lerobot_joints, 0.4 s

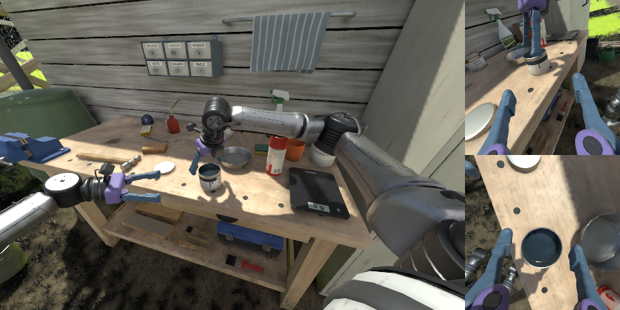R joints 89 42 -81 104 -105 84 -132, 550 -182 94, 35 8 -93, 22 -97 0, 100. L joints 68 27 -74 72 142 -56 99, 552 -10 69, -13 -96 -26, -99 14 0, 100. Torso joints 187. Camera 117 -44 417, 73 -41 -54, -49 -87 0
{"right_j1.pos": 88.7, "right_j2.pos": 42.2, "right_j3.pos": -80.7, "right_j4.pos": 103.5, "right_j5.pos": -104.8, "right_j6.pos": 84.4, "right_j7.pos": -132.0, "right_grip.pos": 100, "left_j1.pos": 67.5, "left_j2.pos": 26.9, "left_j3.pos": -73.6, "left_j4.pos": 72.2, "left_j5.pos": 142.0, "left_j6.pos": -56.5, "left_j7.pos": 99.1, "left_grip.pos": 100, "t1.pos": 187.1}

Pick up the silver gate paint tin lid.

{"right_j1.pos": 90.0, "right_j2.pos": 28.8, "right_j3.pos": -81.2, "right_j4.pos": 85.4, "right_j5.pos": -105.9, "right_j6.pos": 83.3, "right_j7.pos": -135.4, "right_grip.pos": 100, "left_j1.pos": 67.5, "left_j2.pos": 26.9, "left_j3.pos": -73.6, "left_j4.pos": 72.2, "left_j5.pos": 142.0, "left_j6.pos": -56.5, "left_j7.pos": 99.2, "left_grip.pos": 100, "t1.pos": 187.1}
